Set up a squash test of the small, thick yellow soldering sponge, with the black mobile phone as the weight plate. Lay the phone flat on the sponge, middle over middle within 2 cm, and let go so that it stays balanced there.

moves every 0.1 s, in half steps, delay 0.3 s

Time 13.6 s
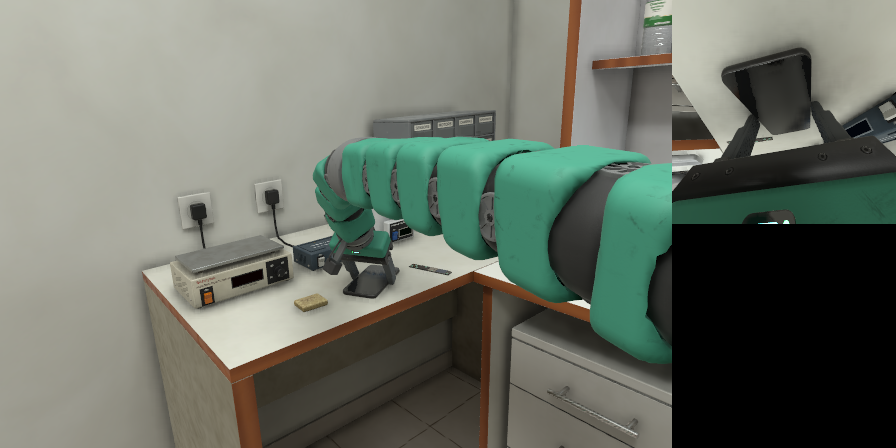C516 R515593470524585548411500545072e517522383

R455448466497476500500
R436472455499470498500
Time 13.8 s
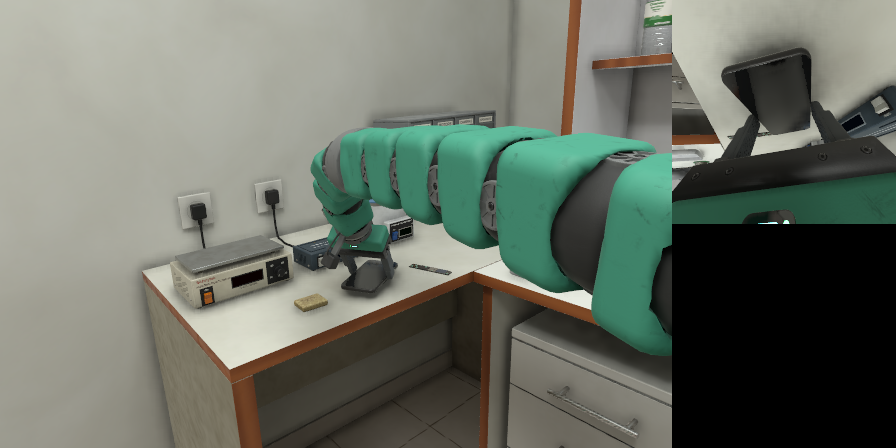C516 R513587469522584549409500542072e517516381

R431492452500472500500
R438502457498476501500
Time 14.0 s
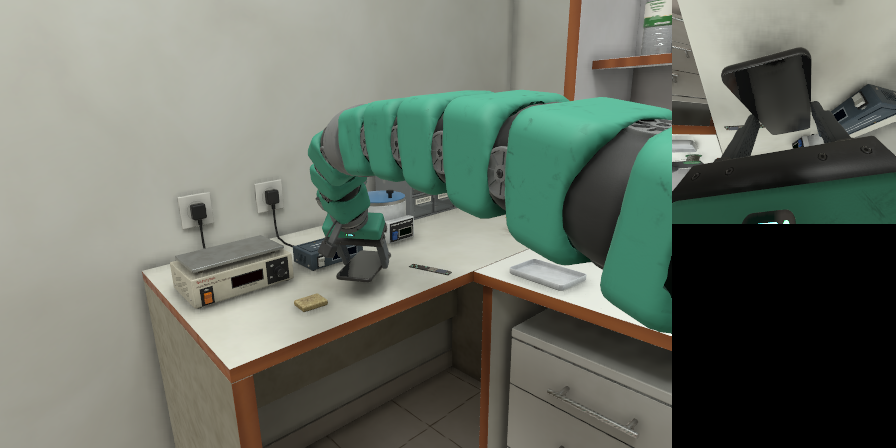C516 R509582466518585550406500534072e516508378

R453506468498484501500
R468502477498490501500
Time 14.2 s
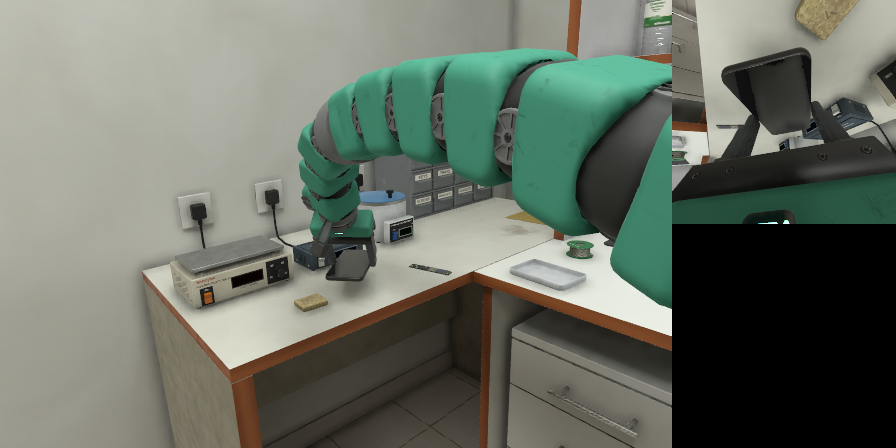C516 R501581461512584552403500523072e513502374

R485500486
hold
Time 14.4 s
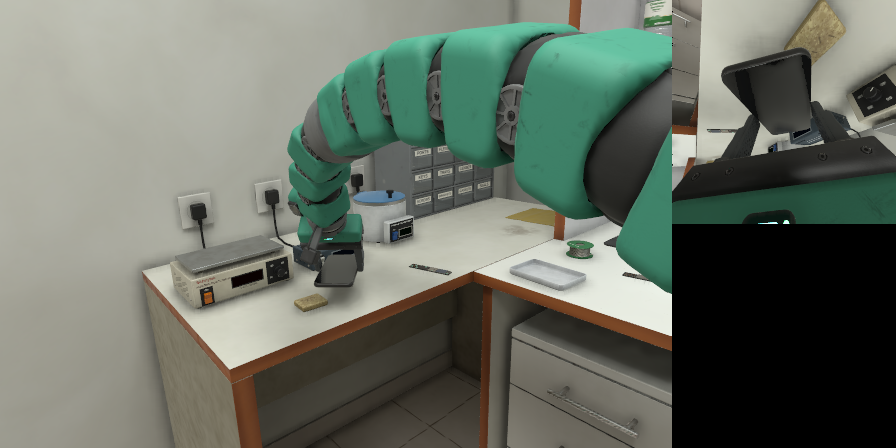C516 R495582457509584553401500516072e511501371

hold
R483500488
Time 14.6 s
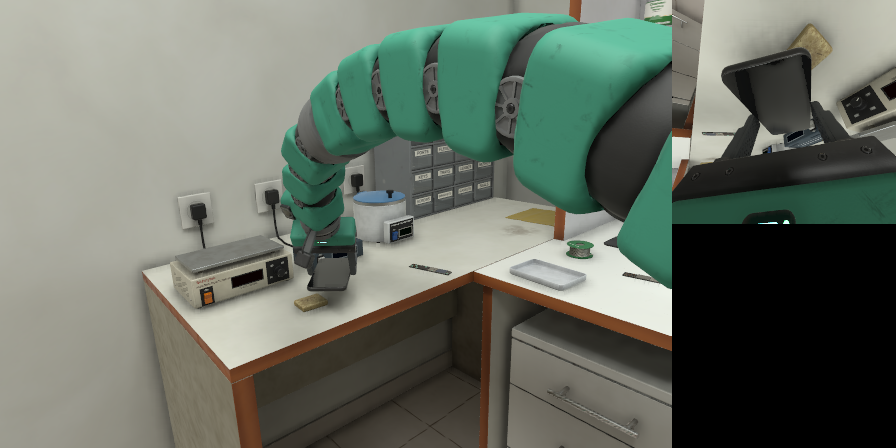C516 R493582456507585552401500514072e510500370

R465506474
R459512468
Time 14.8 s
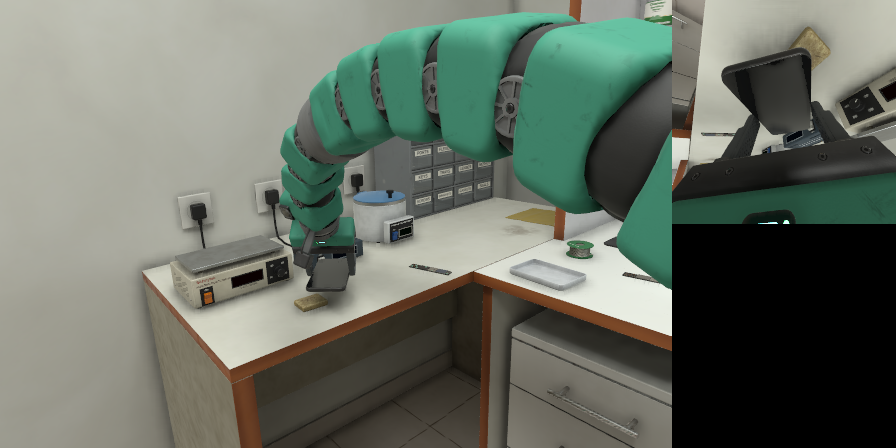C516 R493582456507585552401500514072e510500371

R464516472
R470522477
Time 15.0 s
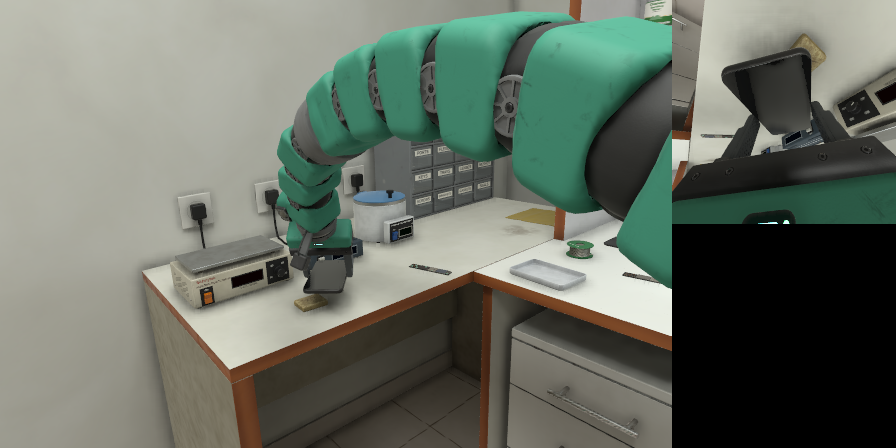C516 R489583453507585552401500514072e508500369

R481524484
R492522493
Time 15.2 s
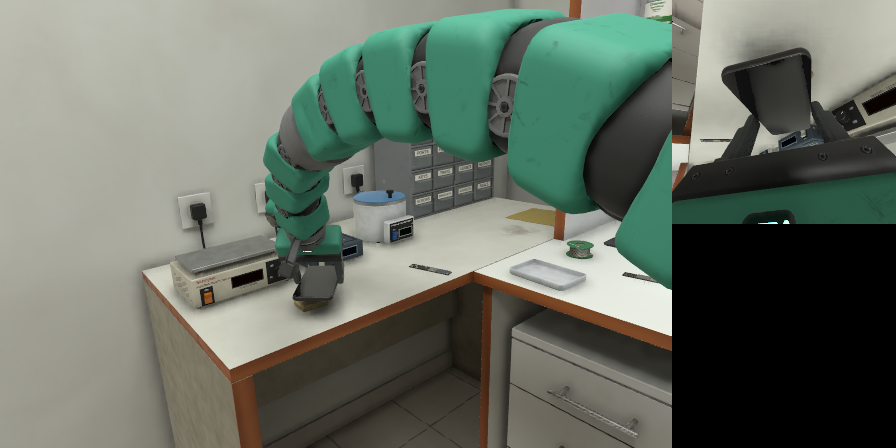C516 R486586450507585552401500514072e505501367

R499514498
R502504499
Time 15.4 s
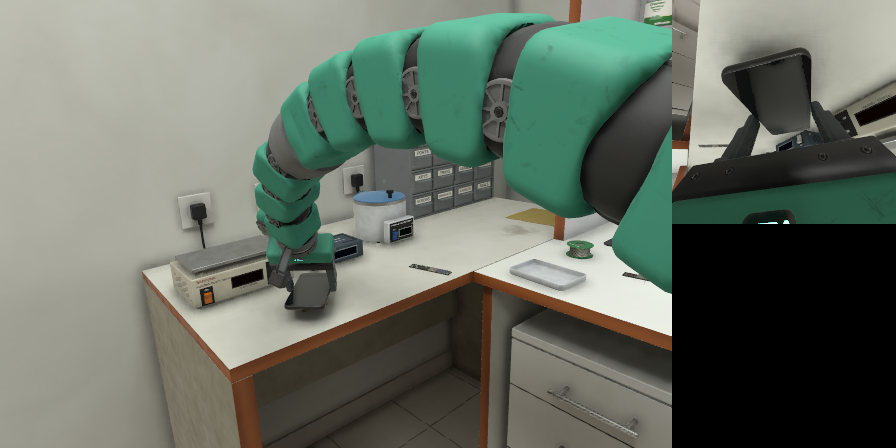C516 R483589448508585552401500514072e503503366

hold
hold
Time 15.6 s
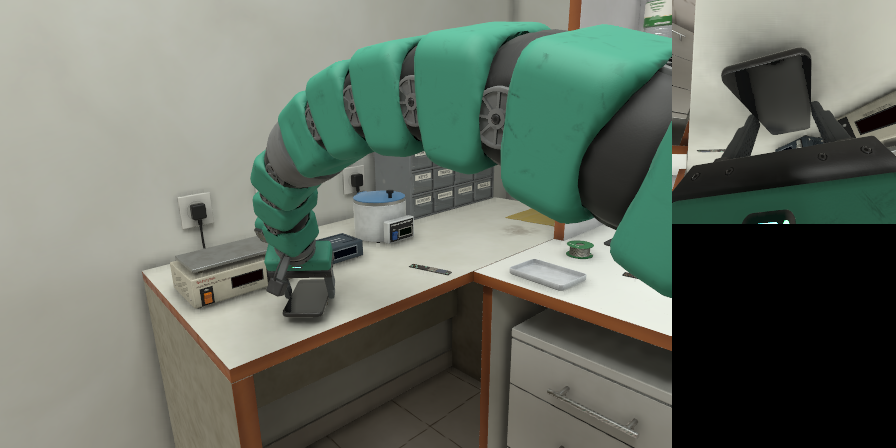C516 R483591448507585552401500514072e503505367

R502500499500500500523
hold
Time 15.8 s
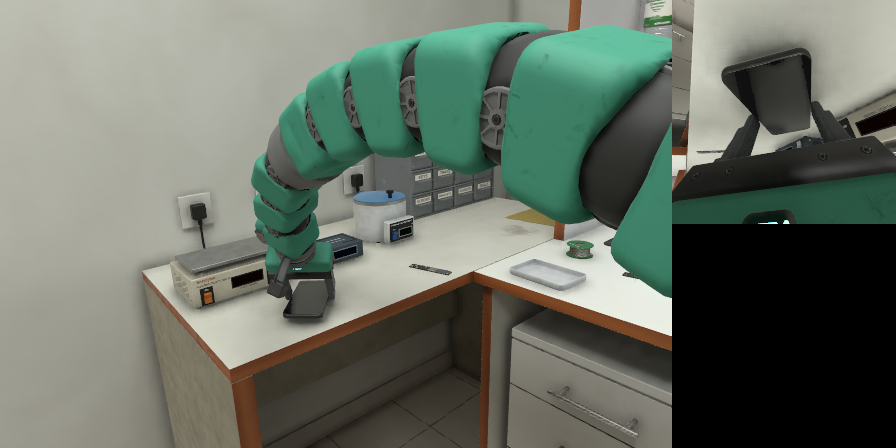C516 R483591448507585552401500514072e503504367

hold
hold
R499494498
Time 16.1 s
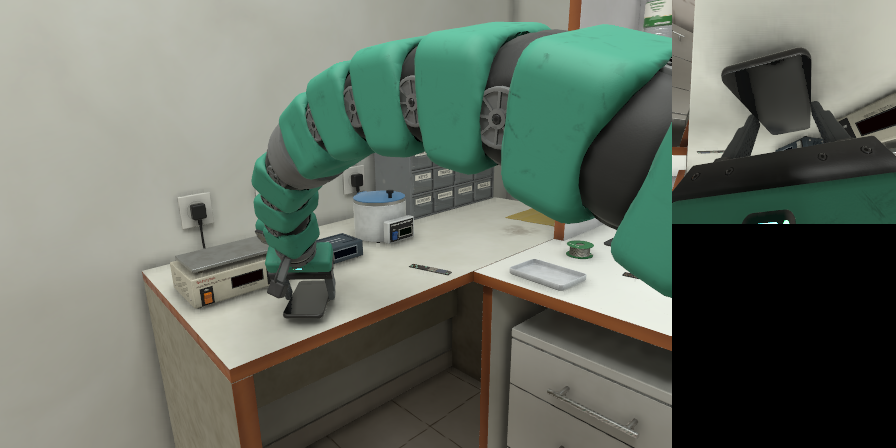C516 R483591448507585553401500514075e503504367

R499482498
R499468498
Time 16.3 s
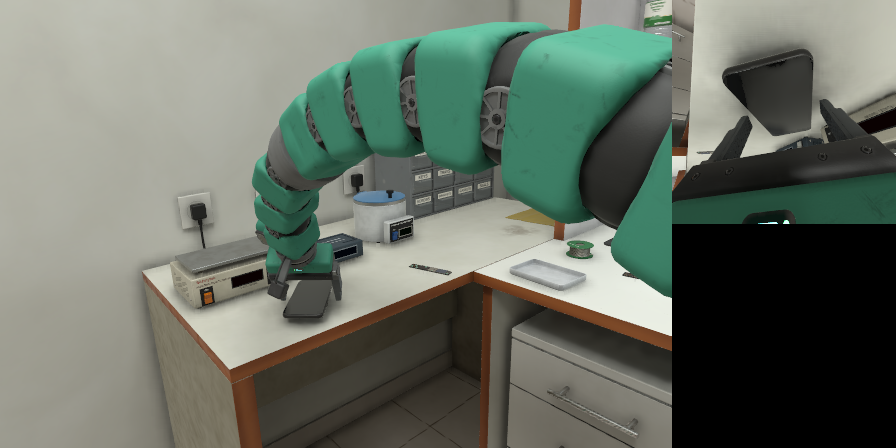C516 R483591448507585552401500514095e503505367

R498452491
R497442482
